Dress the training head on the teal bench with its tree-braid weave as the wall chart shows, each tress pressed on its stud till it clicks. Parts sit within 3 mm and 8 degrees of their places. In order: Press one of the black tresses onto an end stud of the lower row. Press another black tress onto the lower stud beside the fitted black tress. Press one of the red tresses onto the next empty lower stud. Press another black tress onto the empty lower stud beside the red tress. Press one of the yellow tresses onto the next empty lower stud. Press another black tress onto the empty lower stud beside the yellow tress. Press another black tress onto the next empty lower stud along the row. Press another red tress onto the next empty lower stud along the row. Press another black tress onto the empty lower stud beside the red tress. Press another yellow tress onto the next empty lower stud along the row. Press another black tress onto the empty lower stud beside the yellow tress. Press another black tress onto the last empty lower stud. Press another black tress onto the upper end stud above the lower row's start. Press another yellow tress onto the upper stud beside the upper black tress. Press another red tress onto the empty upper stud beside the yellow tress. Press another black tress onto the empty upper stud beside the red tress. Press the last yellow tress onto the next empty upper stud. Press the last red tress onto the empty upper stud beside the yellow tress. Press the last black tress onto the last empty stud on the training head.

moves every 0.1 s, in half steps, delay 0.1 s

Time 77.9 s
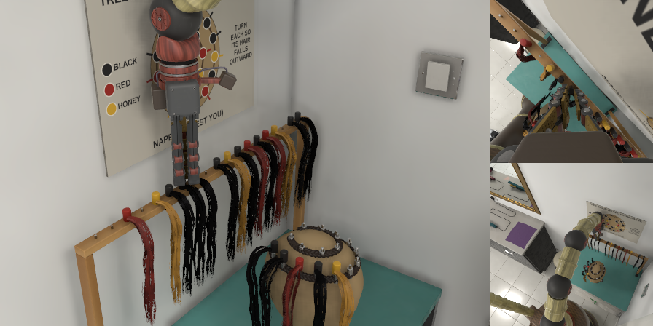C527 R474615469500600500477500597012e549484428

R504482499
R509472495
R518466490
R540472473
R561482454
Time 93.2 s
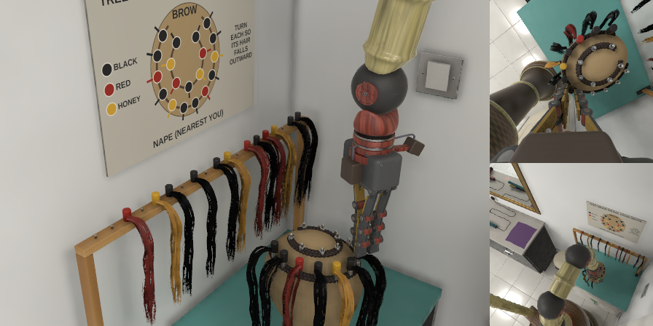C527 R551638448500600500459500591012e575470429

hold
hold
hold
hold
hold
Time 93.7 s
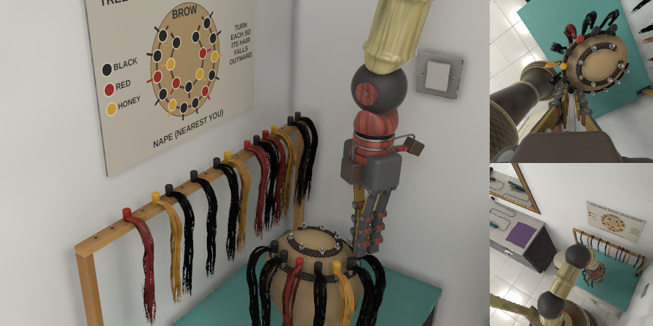C527 R551638448500600500459500591012e575470429

hold
R504494499
R504488499
hold
hold
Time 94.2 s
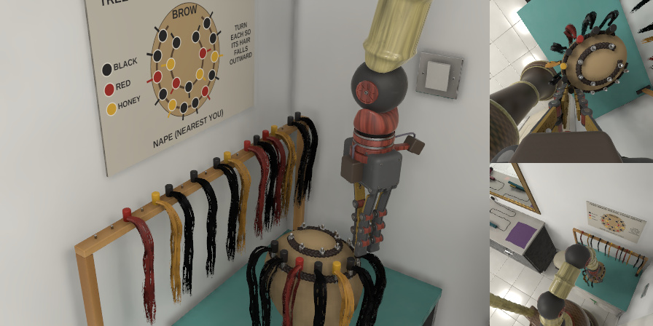C527 R551637448500600500459500591012e576469428

R503498500
R503500500
R503504500
R503508500
hold
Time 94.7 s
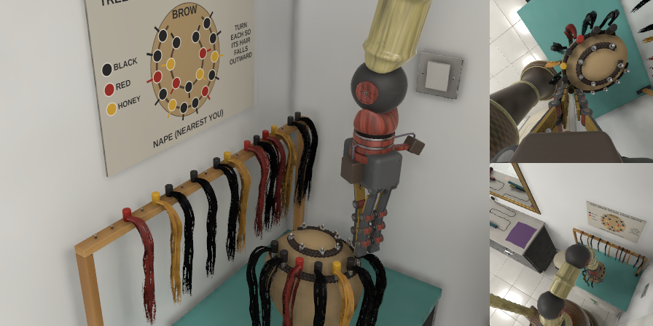C527 R551638448501600500459500591012e576469428

hold
hold
hold
hold
R504502499
R504508499
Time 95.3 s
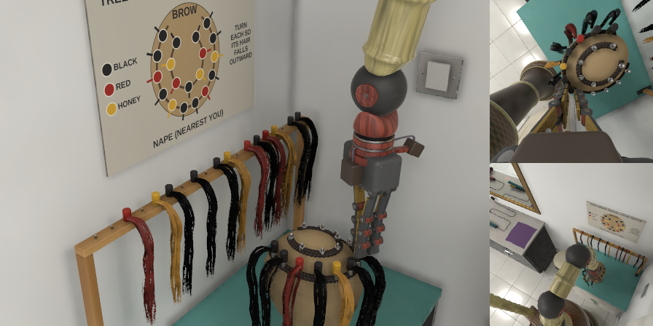C527 R551639448500600500459500591012e575470429

R504512499
R503512500
R504512499
hold
R504504499
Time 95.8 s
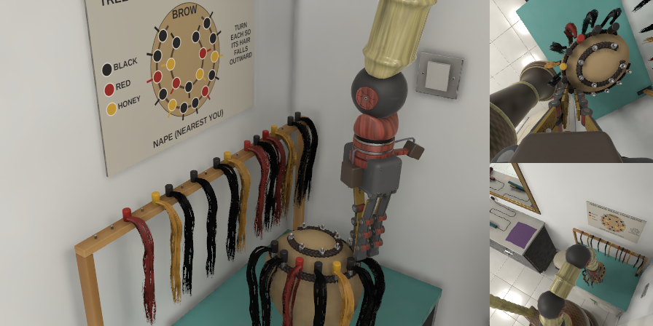C527 R551640448500600500459500591012e574471429

R504498499
R506494500
R506492500
R506490500
hold
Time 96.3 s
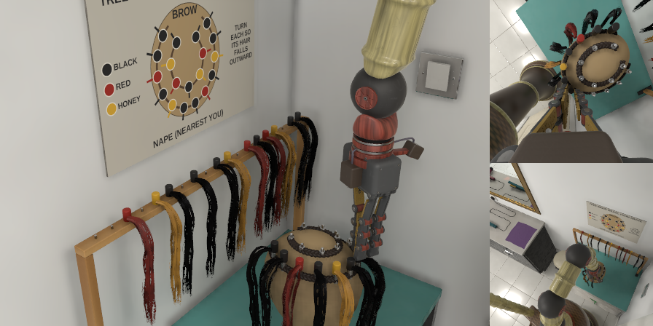C527 R551640448500600500459500591012e575471429

hold
R504496499
hold
hold
hold
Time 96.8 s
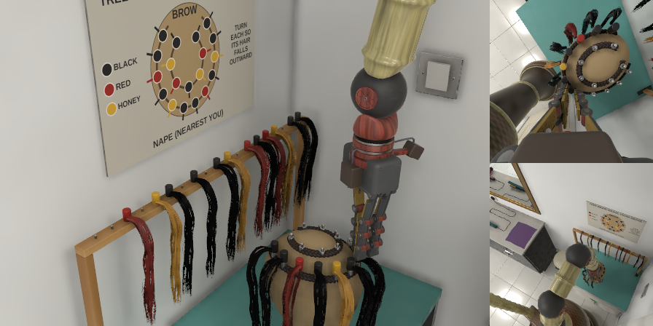C527 R551640448500600500459500591012e575471429

R503498500
hold
hold
hold
R503498500500500500510
R503498500500500500505
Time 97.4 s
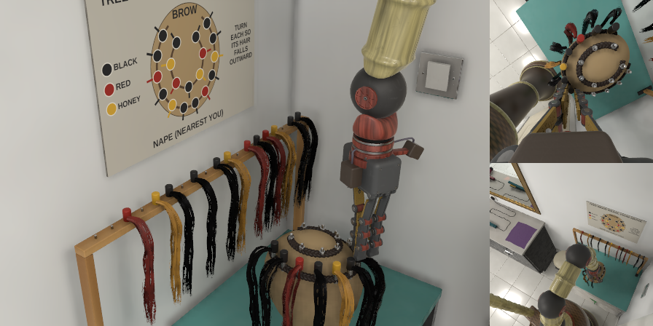C527 R551640448500600500459500591012e575471429

hold
hold
hold
hold
R503494500
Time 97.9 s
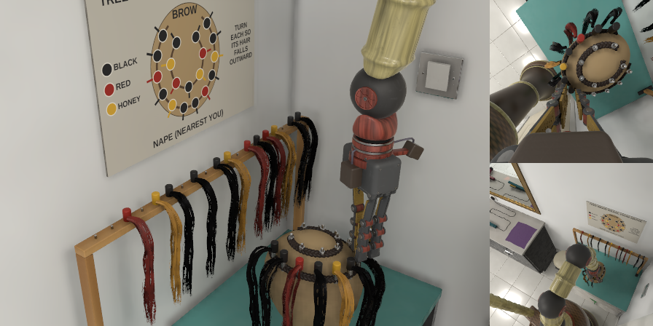C527 R551640448501600500459500591017e574471429

R503484500
R504474499
R504460502
R500450506501500502503
R481438527
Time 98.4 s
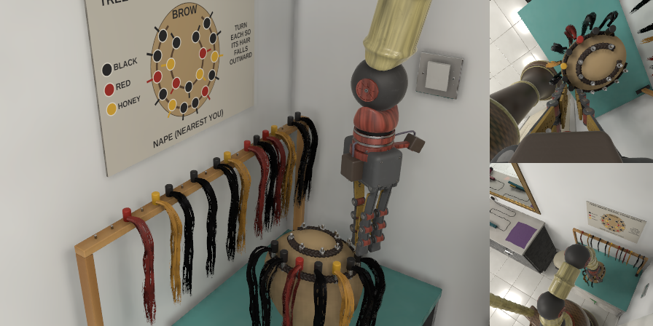C527 R552636448501600500459500591017e577468427

R466438549
R444448576
R432460592499502498500
R422464606
R419462608
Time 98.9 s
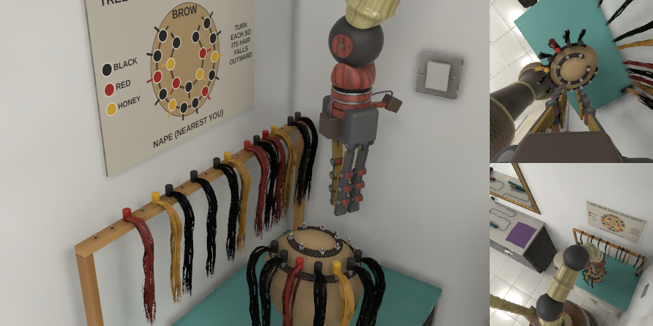C527 R541623461500600501459499591020e579462428

R421460610
R422460608
R422462606
R425466603
R433474593501502502500
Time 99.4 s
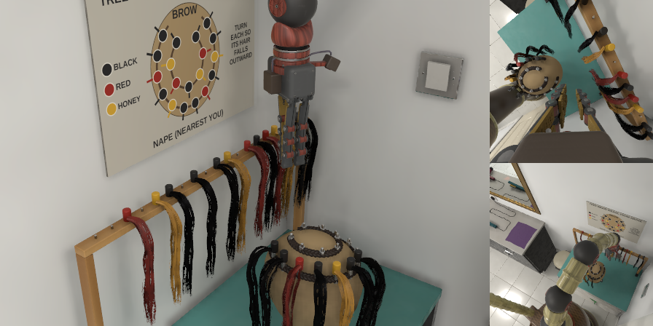C527 R520614489501600500459501591020e573469438

R441484581
R455494561
R469502543
R484502524
R493500514
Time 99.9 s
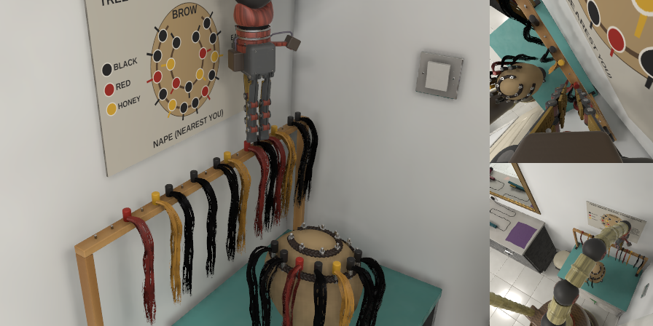C527 R505611507501600499460501592020e566481447

hold
hold
hold
hold
hold
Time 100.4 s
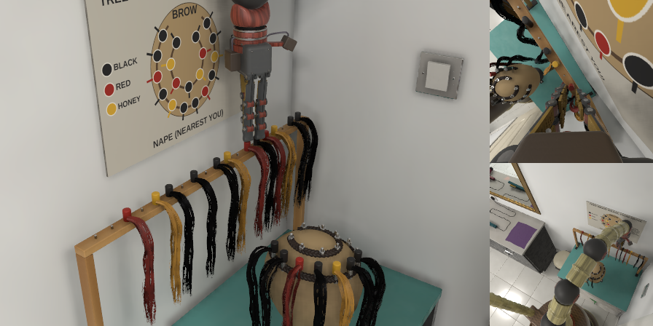C527 R504611509500600500460500592020e566482448

hold
R503496500
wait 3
R504500499
R503506500
R503510500
R503512500
R504510499
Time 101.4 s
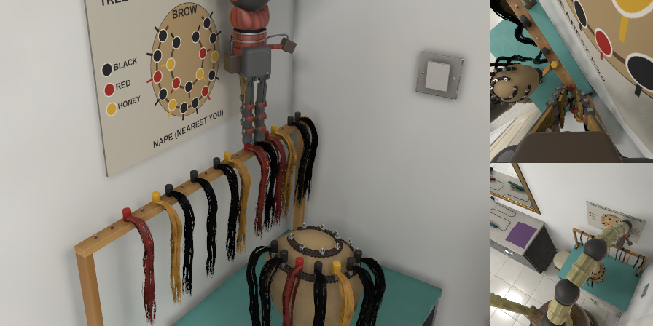C527 R503613509500600500460500592020e565483448

R504510499
R504504499
hold
hold
R504496499500500500480
hold
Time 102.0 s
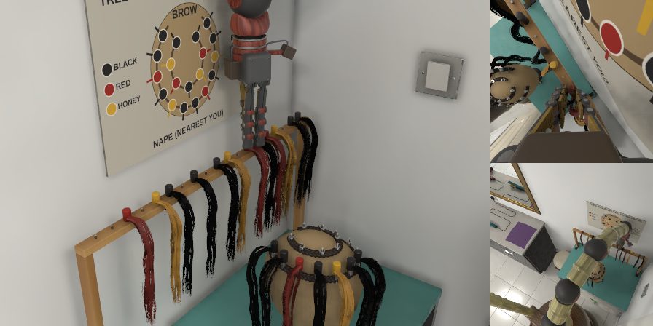C527 R504615509500600500460500592020e565485449

hold
R503496500
hold
hold
hold
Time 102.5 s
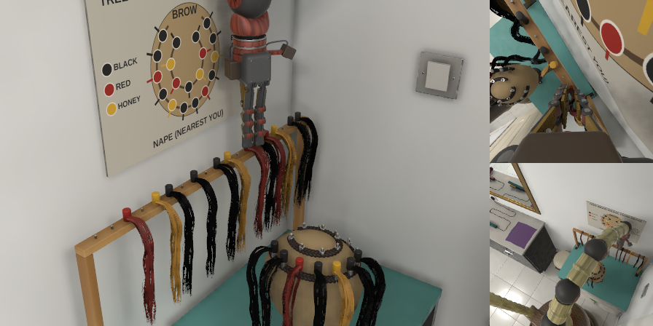C527 R504615509500600500460500592012e565485449

hold
hold
hold
R503490500
R504482499
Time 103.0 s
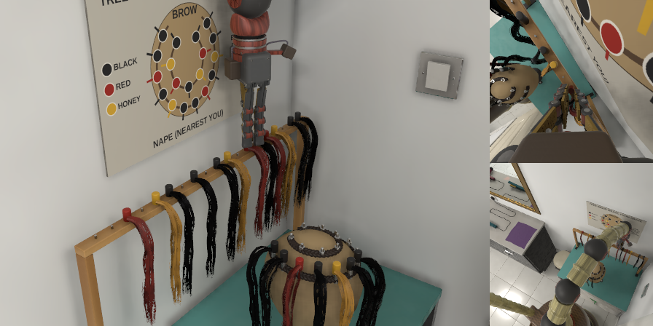C527 R504615509500600500460500592012e565485449

R509472495
R521466487
R543474470500498500500
R567486452500496500500
R591508436500488500500
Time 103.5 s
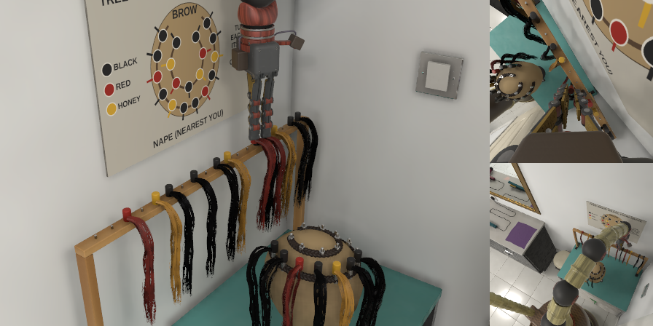C527 R509610506500600501459499591012e568478446

R601520430498480501500
R608532423497474500500
R609536421499470498500
R607538416499470498500
R601536412499470498500
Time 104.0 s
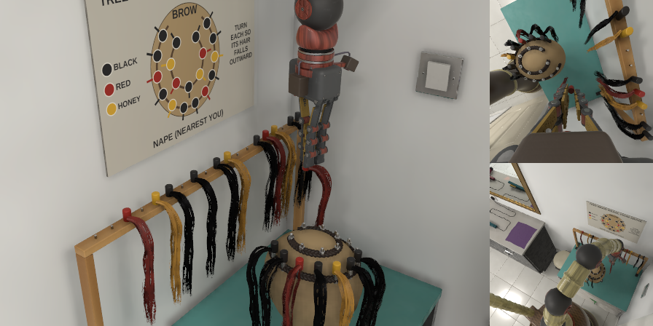C527 R535617487499600501442499581012e579467439

R589526401499472498500
R574518393499472498500
R559520395499474498500
R547530408499478498500
R521542436499484498500
